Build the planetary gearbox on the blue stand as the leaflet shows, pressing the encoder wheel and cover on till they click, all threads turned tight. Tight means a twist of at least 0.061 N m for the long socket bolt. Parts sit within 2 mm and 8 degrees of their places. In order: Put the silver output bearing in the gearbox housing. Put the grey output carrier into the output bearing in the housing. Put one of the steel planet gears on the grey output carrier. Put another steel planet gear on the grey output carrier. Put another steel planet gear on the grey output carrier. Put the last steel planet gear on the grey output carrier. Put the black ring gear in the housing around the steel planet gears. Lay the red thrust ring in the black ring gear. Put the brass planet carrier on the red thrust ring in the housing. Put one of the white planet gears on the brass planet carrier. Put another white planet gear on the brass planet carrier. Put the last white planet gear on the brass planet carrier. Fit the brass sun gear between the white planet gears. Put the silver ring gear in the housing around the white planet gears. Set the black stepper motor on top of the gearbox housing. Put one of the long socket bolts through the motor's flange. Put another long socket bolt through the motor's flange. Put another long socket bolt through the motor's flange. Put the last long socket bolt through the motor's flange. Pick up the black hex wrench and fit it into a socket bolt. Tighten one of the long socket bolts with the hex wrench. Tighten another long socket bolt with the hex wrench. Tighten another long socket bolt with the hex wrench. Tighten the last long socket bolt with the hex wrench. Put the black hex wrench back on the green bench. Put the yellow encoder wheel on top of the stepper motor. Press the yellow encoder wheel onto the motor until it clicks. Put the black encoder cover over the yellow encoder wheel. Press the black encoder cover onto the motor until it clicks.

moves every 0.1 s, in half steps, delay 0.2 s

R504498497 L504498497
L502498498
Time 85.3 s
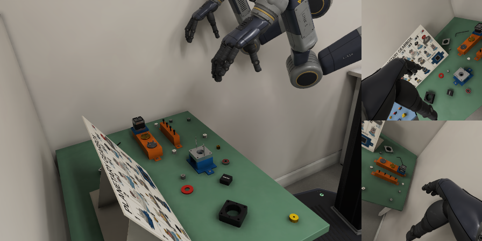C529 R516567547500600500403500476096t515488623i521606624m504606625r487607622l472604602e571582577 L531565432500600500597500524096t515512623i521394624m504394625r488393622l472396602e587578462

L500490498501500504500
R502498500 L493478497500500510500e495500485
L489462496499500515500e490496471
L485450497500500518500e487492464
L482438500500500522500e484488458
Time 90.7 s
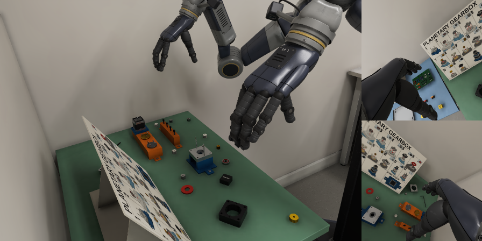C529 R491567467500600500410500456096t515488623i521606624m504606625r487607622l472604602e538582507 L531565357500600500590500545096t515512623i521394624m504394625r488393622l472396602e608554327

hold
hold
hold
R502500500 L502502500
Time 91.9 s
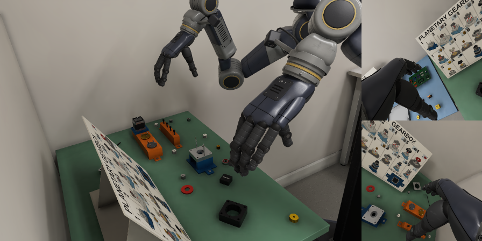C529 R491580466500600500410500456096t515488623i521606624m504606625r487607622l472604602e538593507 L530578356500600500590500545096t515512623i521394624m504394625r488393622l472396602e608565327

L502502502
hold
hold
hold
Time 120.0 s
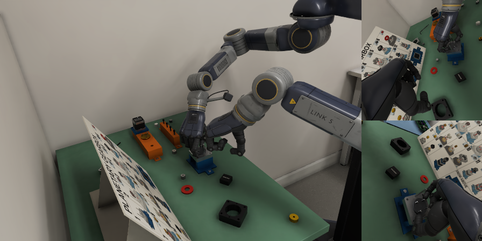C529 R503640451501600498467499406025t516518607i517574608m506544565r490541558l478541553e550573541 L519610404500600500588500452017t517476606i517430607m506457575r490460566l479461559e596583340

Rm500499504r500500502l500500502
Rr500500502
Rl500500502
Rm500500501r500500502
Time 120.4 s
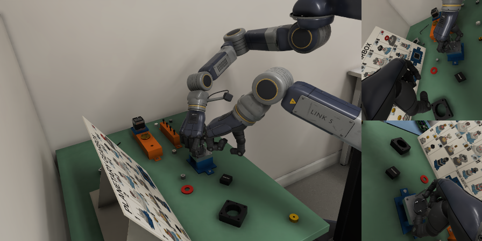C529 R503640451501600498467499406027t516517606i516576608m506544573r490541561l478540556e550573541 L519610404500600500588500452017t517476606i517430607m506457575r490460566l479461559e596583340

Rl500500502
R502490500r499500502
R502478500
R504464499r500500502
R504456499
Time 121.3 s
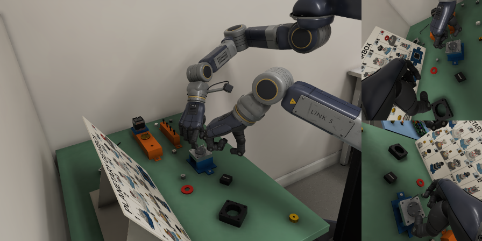C529 R503631451501600498467498406027t516517606i516576608m506543574r490541566l478539559e550569542 L519610404500600500588500452017t517476606i517430607m506457575r490460566l479461559e596583340

hold
hold
R502498500
hold
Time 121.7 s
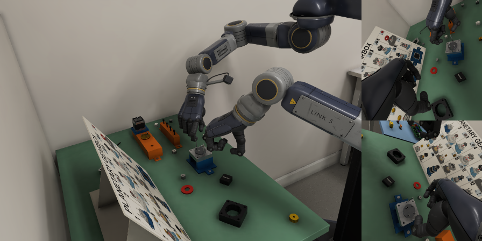C529 R503625451501600498467498406027t516517606i516576608m506543574r490541566l478539559e550565543 L519610404500600500588500452017t517476606i517430607m506457575r490460566l479461559e596583340

hold
Rt500499504i499503506
Rt502492512i498512514
Rt499481516i499522515
Rt497474511i500524508
Rt499480505i501514502
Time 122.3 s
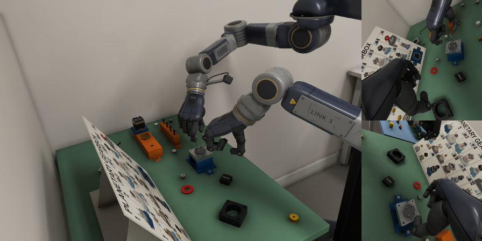C529 R503625451501600498467499406032t517515612i515582616m506543574r490541566l478539559e550565543 L519610404500600500588500452017t517476606i517430607m506457575r490460566l479461559e596583340

Rt501489500i501506499
Rt500496500i501501500
hold
hold
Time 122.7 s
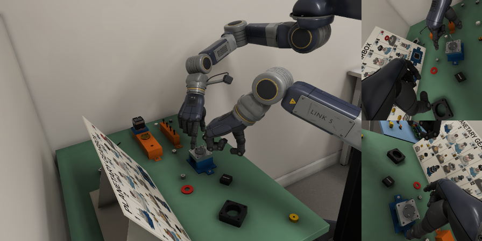C529 R503625451501600498467499406070t516489623i515605624m506543574r490541566l478539559e550565543 L519610404500600500588500452017t517476606i517430607m506457575r490460566l479461559e596583340

hold
hold
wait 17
R493490505500506500500t500506502i500490502
R482482514500512500500t500513502i500483502
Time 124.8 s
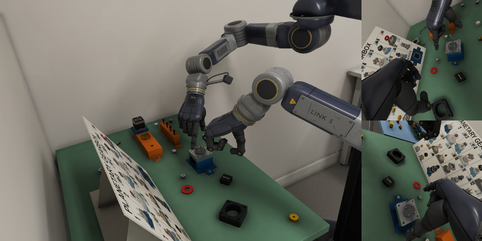C529 R503625451501600498467499406071t515488623i516606624m506543574r490541566l478539559e550565543 L519610404500600500588500452017t517476606i517430607m506457575r490460566l479461559e596583340

R467486519500518500500t500513501i500485501
R451496520500524500500t500510500i499489500
R434508517502530500500i499489500e481488485
R425520513502532502500i500489500
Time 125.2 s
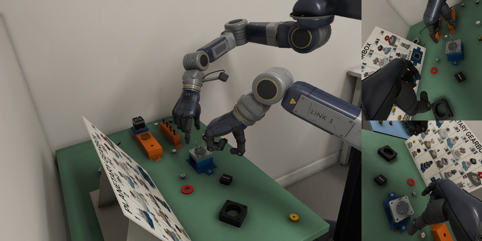C529 R497623454501600498457499410051t515499625i516589626m506543574r490541566l478539559e550564543 L519610404500600500588500452017t517476606i517430607m506457575r490460566l479461559e596583340

R418528506502532502500t500502498i500489500
R413534503500532502500t500508499i500488499
R412536497500530502500t500511500i500494500e458512451
R415536490502530502500t500512500i500494500e454508442
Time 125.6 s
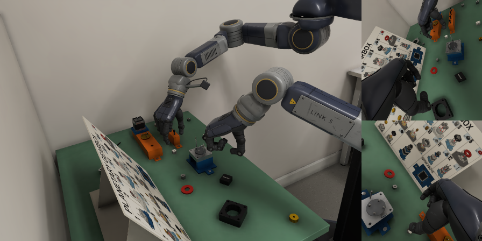C529 R480628457501600499437500422039t515505625i515575626m506543574r490541566l478539559e545564538 L519610404500600500588500452017t517476606i517430607m506457575r490460566l479461559e596584340

R417534484502530502500t500511500e455512436
R420532479500532502500t500511500e458512433
R426530476500532502500t500502500i500495499
R432528477502528502500t501511497i502486496m500500498r500500498l501500499
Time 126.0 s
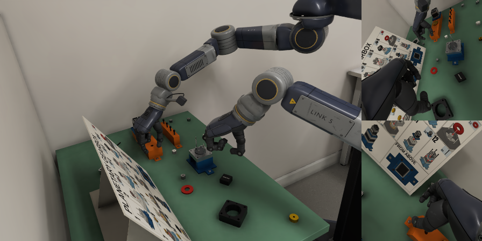C529 R460636455501600499421501438021t515519624i515568626m506543574r490541566l478539559e536566527 L519610404500600500588500452017t517476606i517430607m506457575r490460566l479461559e596583340

R449520481503520504500t500502500i500499500m500501500r500499500l501500500
R469512488501514504500t500511498i501494498m500500499r500500499l501500499
R489504494500508502500t499499501i499508502m500500501r500500501l500500501
R499500496
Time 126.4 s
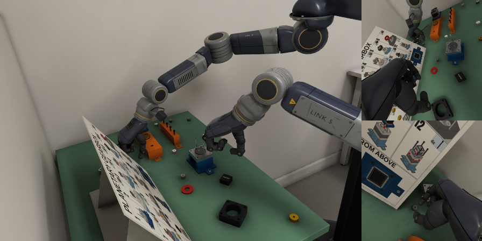C529 R447642451501600500411501454010t516527624i516561624m506544573r490540566l479539559e529569512 L519610404500600500588500452017t517476606i517430607m506457575r490460566l479461559e596584340

hold
hold
R504506499
R504514499
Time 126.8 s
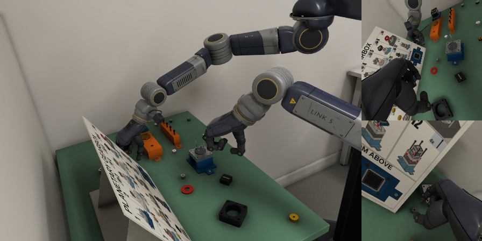C529 R446642450500600500410500456013t515527624i515567625m506543574r490541566l479539559e528570510 L519610404500600500588500452017t517476606i517430607m506457575r490460566l479461559e596583340

R502518502
R502520500
R504518499
R504514499e498506490
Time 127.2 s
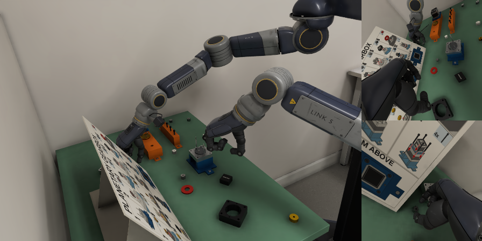C529 R446646450500600500410500456013t515526624i515567625m506543574r490541566l479539560e528572509 L519610404500600500588500452017t517476606i517430607m506457575r490460566l479461559e596584340

hold
hold
R504498499
hold
